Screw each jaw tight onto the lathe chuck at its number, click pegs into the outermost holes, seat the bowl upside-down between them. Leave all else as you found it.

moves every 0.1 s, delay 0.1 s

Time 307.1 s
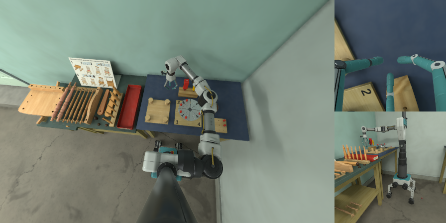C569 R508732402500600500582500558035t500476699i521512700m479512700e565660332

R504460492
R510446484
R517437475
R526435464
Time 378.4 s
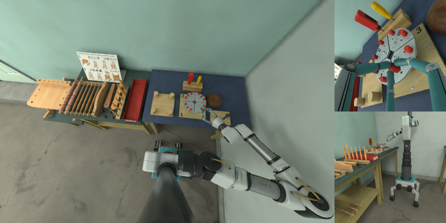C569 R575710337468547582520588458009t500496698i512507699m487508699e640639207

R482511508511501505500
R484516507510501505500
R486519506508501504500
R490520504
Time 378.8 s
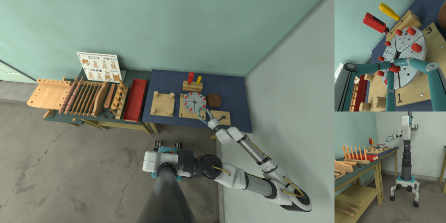C569 R570713340466534588514594469009t500496698i512507699m487508699e640656206

R494517501502500501500
R496511500m520493492
hold
hold
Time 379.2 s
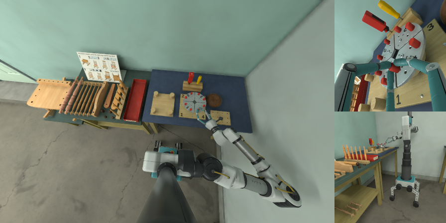C569 R568718341466531589513595472009t500496698i512507699m487508699e640665206

hold
hold
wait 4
R498502499m520494493
R498505498
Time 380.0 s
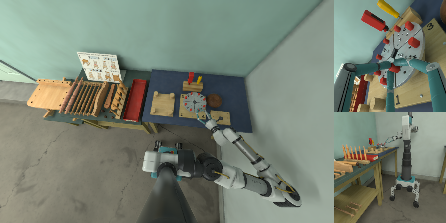C569 R568718341466531588513595471009t500495699i512507699m487508699e640665207

R498506498
R498506499e497508495
R498505500e498508494
R499504500e497508494
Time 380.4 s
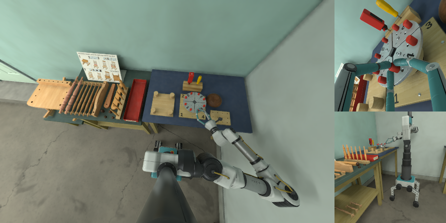C569 R568720341466531588513595471009t500496698i512507699m487508699e640667206

R498503500
R498503499
R498503500i480496493
R499504499
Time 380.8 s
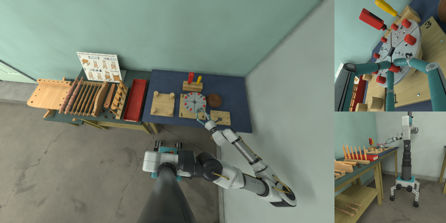C569 R568721341466531589513595471009t500495699i512507699m487508699e639670206

hold
R499503500
hold
hold
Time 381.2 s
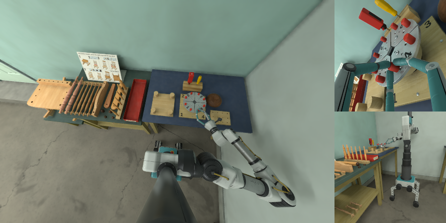C569 R568722341465531589513595472010t500494699i512506699m488507699e639670205

hold
R499503499t500509497i476495491m524492490e497504496
R499505499t500517494i467491486m532488485
R500507499t500518493i466491485m533487484
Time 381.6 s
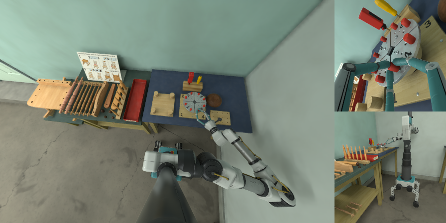C569 R568722341465531589513595472009t500494699i512505699m488506699e639670205

R499507499
R499507499i466492485
hold
hold
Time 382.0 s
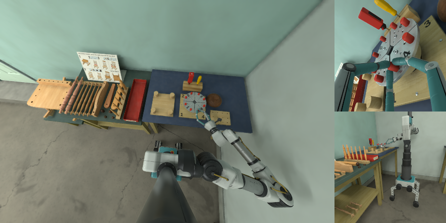C569 R568723341465530589513595472008t500494699i512504699m488505698e638673204

hold
R499504499t500521491i461491482m536485482
R499505499t500523490i459489480m538484480e498503497
R499506499t500524489i458489479m539483479
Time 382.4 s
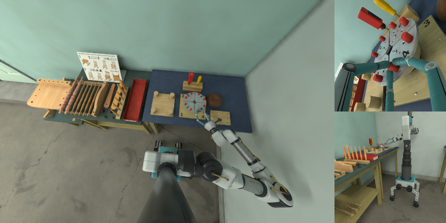C569 R568723341465530589513595472008t500494699i512504699m489505698e638673204

R500507499
Ri457489479
Rt500524490
R499506499
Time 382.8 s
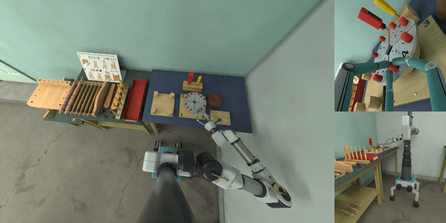C569 R568724341465530589513595473008t500493699i512503699m488504698e637674203

hold
hold
R498501500t500513495i478493491m521492491
R498498501t500501500i499500500m500500501
R498496501t500499500i501501500m499501500e501496499
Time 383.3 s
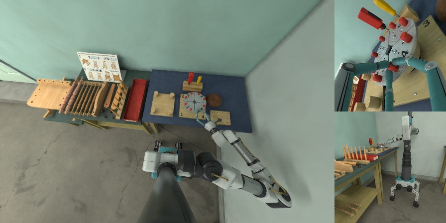C569 R568724341465530589513595473008t500493699i512503699m488504698e637674203

R498496501t500499500i501501500m499501500e500498498
R498495501t500498499i501501499m499501499
R498493501t500497500m499501500
R498490501t500489500i506506500m493505500
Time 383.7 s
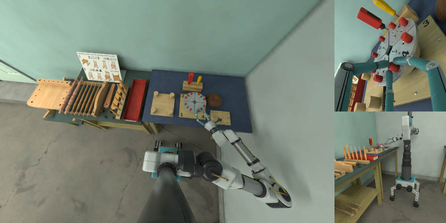C569 R568723341466531589513595471014t500491699i515505699m486506699e637674203

R498487501t500484501i511509501m488509501
R499482502t500481501i514511501m485511501
R500479504t500482500i515510500m485510500
R503476506498500499500t500484500i513509500m487508500
